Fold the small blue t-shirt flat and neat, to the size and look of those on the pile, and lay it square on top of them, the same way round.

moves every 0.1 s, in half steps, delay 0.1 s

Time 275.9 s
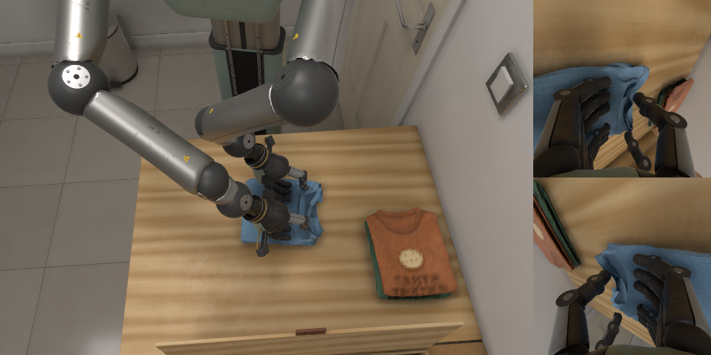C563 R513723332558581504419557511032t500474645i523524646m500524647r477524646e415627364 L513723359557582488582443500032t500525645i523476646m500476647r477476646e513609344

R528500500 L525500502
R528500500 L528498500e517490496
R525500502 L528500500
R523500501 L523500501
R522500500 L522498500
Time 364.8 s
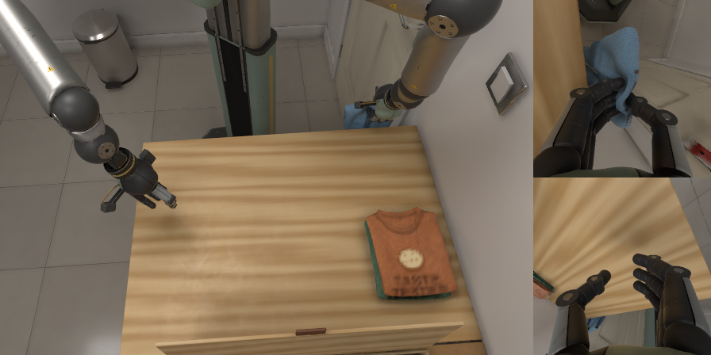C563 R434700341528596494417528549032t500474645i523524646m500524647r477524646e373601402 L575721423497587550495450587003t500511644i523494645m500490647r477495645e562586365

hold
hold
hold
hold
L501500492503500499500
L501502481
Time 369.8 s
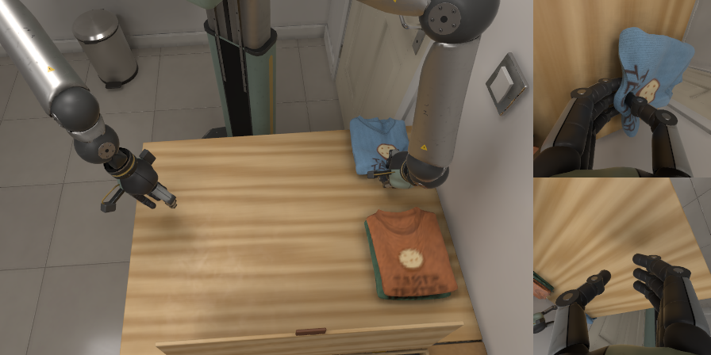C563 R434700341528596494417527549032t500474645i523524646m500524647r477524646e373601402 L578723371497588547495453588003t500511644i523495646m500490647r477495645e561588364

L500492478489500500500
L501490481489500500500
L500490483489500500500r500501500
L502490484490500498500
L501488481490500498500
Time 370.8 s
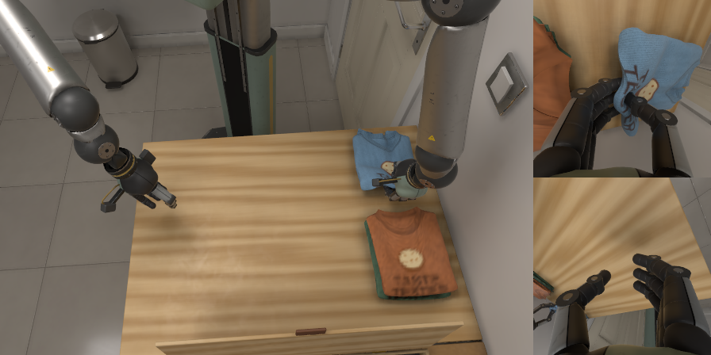C563 R434700341528596494417527549032t500474645i523524646m500524647r477524646e373601402 L578720358498595531495469595003t500510643i523495646m500490647r477495645e559579364

L501488481490500498500
L500490483491500501500
L500494489
L500496500498500499500
hold
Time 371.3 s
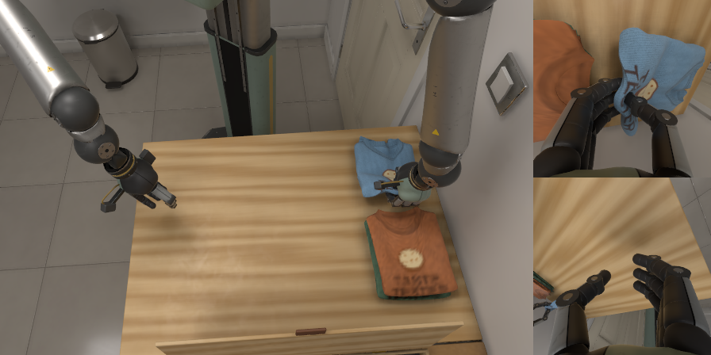C563 R434700341528596494417528549032t500474645i523524646m500524647r477524646e373601402 L578718353498597524495476597003t500510643i523495646m500490647r477495645e559577364

hold
hold
hold
L501486496498500499500
L502474490
L499470487496500500500
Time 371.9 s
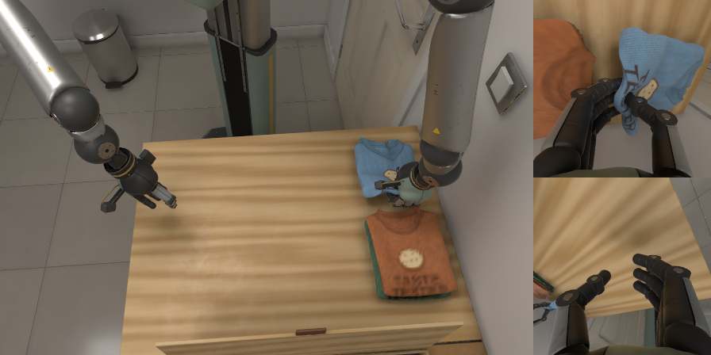C563 R434700341528596494417527549032t500474645i523524646m500524647r477524646e373601402 L579715352499597523495477597003t500510643i523495646m500490647r477495645e558575364

L498476488496500500500
L500480485496500500500
L502486484496500500500
L503488482496500500500
L502490479496498500500
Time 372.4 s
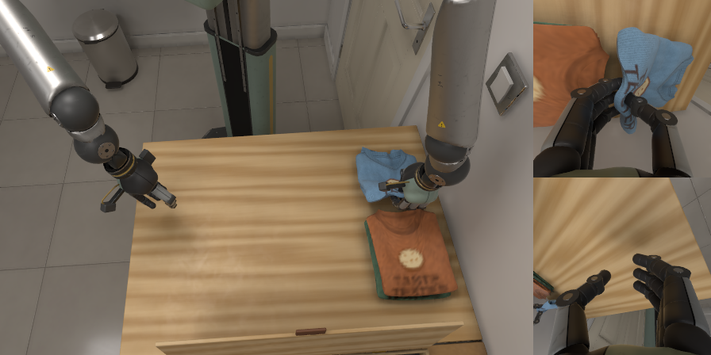C563 R434700341528596494417528549032t500474645i523524646m500524647r477524646e373601402 L579711347499598519495481598003t500510643i523495646m500490647r477495645e558571365

L501492477494498500500
L501492477494498498500
L503494475494498498500
L503496475494500500500
L503496477496500500500
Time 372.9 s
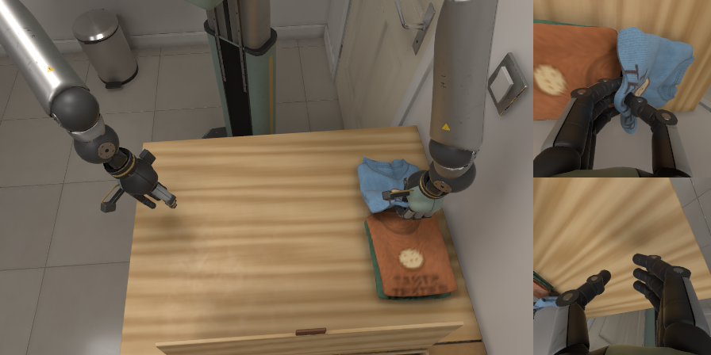C563 R434700341528596494417528549032t500474645i523524646m500524647r477524646e373601402 L580710340499599514493486599003t500510643i523495646m500490647r477495645e558571365

L503496477496498500500
L501498477494498500500
L499498476
L501498477496500499500
L503500477496500499500e497514490
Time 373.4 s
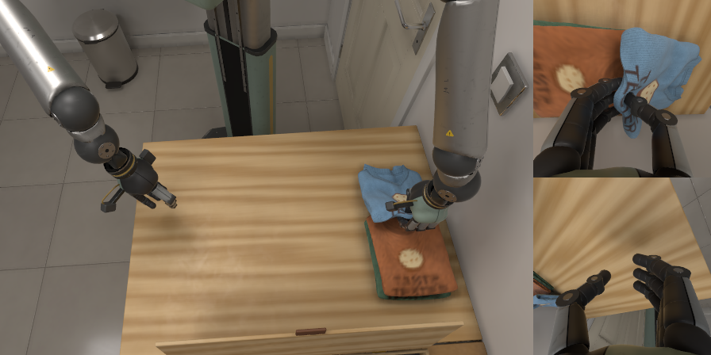C563 R434700341528596494417528549032t500474645i523524646m500524647r477524646e373601402 L580710332499599511492489599003t500510643i523495646m500490647r477495645e558573365

L503500475496500500500
L503500475496500500500
L501502477494498500500
L501502477
L502502475496500499500
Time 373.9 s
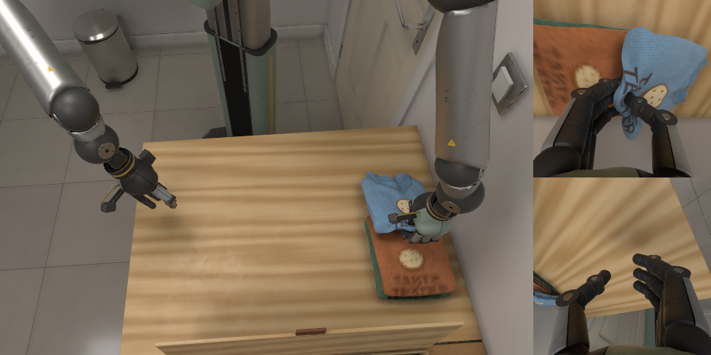C563 R434700341528596494417528549032t500474645i523524646m500524647r477524646e373601402 L581711325499600507491493599003t500510643i523495646m500490647r477495645e558576364

L501502477496500499500
L501500487
hold
hold
hold
hold
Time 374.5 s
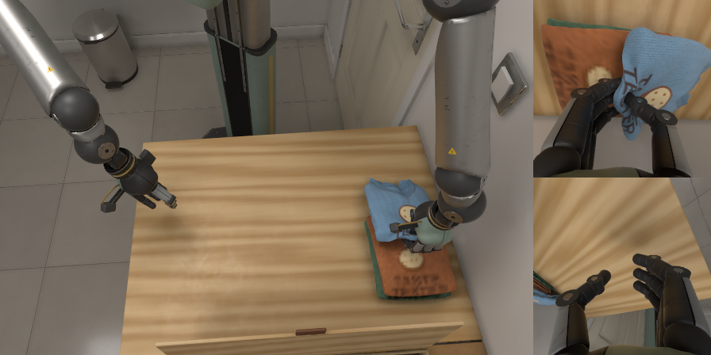C563 R434700341528596494417528549032t500474645i523524646m500524647r477524646e373601402 L581711321500600505491495599003t500510643i523495646m500490647r477495645e559578363

hold
hold
L500500494497500501500
L501500486496500500500
L501500481496500500500
L501502481496500500500
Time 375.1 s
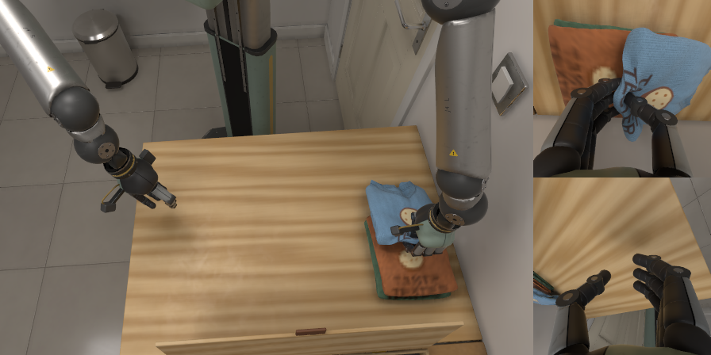C563 R434700341528596494417528549032t500474645i523524646m500524647r477524646e373601402 L582712318500600503491497600003t500510643i523495646m500490647r477495645e559580363

L500502483496500499500
L501500481496500499500
L501500481496500500500
L500502483496500500500
L501502481496500499500
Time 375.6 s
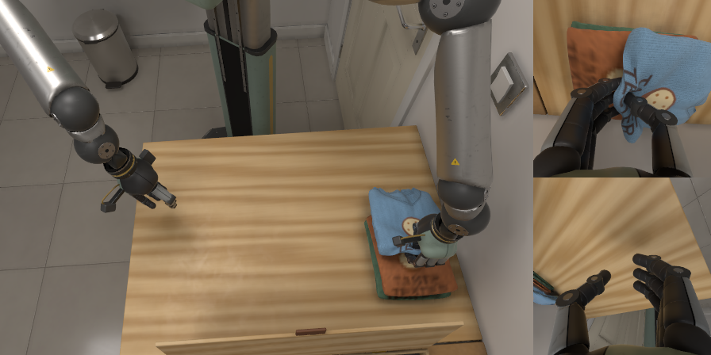C563 R434700341528596494417528549032t500474645i523524646m500524647r477524646e373601402 L582713312500600500491500600003t500510643i523495646m500490647r477495645e560584363

L501502481496502499500
L499502480496502500500
L500500478496500500500
L500500483
L500500483496500499500e499530497
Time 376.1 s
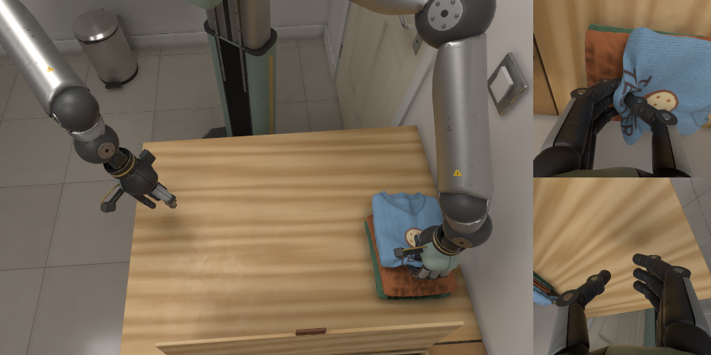C563 R434700341528596494417528549032t500474645i523524646m500524647r477524646e373601402 L583714305500600497491503600003t500510643i523495646m500490647r477495645e560591363

Re507504499 L499502482e498528495
L499500482496500500500e496526494
L502498484e490520487
L501498486e483512483
L499498493
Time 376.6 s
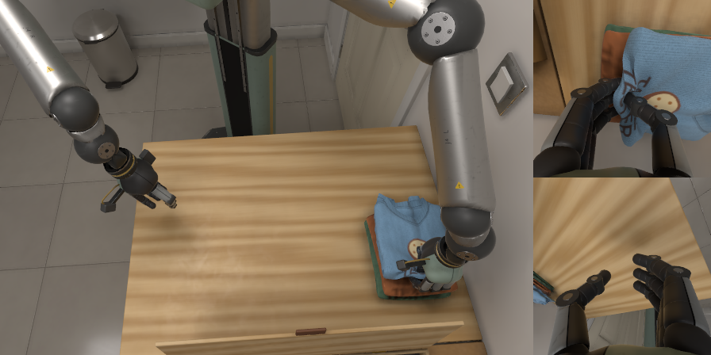C563 R434700341528596494417528549032t500474645i523524646m500524647r477524646e373601402 L584716299500600496491504599003t500510643i523495646m500490647r477495645e559596361

hold
hold
hold
hold
hold
L497494507
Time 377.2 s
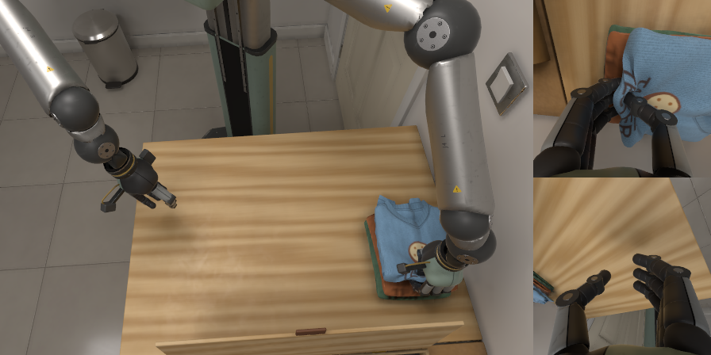C563 R434700341528596494417528549032t500474645i523524646m500524647r477524646e373601402 L583716298500600495491505599003t500510643i523495646m500490647r477495645e558596360

L497492507
hold
hold
hold
L497494501498500499500
L495494496496500499500
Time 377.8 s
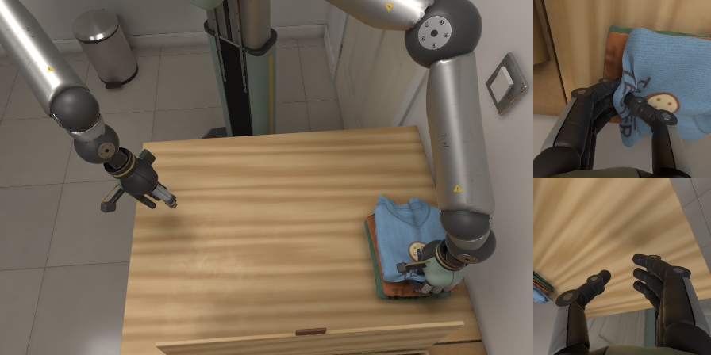C563 R434700341528596494417528549032t500474645i523524646m500524647r477524646e373601402 L583716298500600495491505599003t500510643i523495646m500490647r477495645e559596360

L496496494496500500500
L496496494496500500500
L498496495496500500500
L497494492496500500500
L496496494496500499500
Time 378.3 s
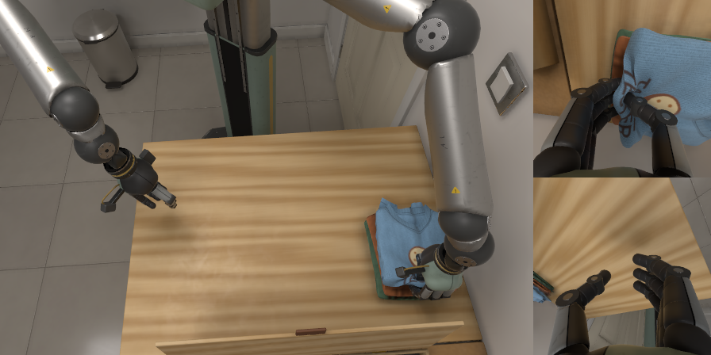C563 R434700341528596494417528549032t500474645i523524646m500524647r477524646e373601402 L582716295500600491491509599003t500510643i523495646m500490647r477495645e558596359

L496496494496500499500
hold
hold
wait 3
L499494502498500499500t500498499i500499500m500503498r500498500
Lt500509501i500487501m500492499r500487501
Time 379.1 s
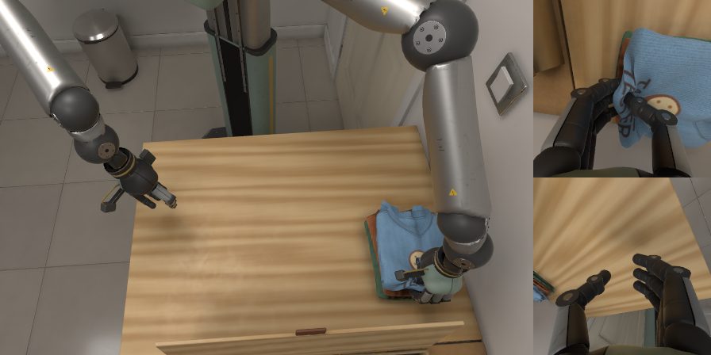C563 R434700341528596494417528549032t500474645i523524646m500524647r477524646e373601402 L582716293501599490491510599003t500510643i523495646m500490647r477495645e557596359

L500494500497500501500t500522502i500480502m500484500r500480502
L498494499497500501500t500525502i500477501m500479500r500477501
L499496502498500499500t500522501i500482500m500481500r500481500
L497494501498500499500t500515500i500487500r500486500
L499494502498500499500t500511500i500492500r500492500e493498491
